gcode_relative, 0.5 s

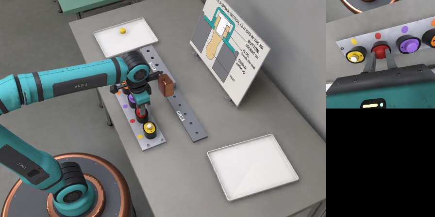R 400 115 915, 0 0 -100, -28 96 0, 27. Camera 407 -778 2003, 6 63 -78, 99 -13 -4

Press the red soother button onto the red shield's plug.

G91 G1 X0.1 Y0.2 Z-10.2 A0.0 B0.0 C0.0 S0.0
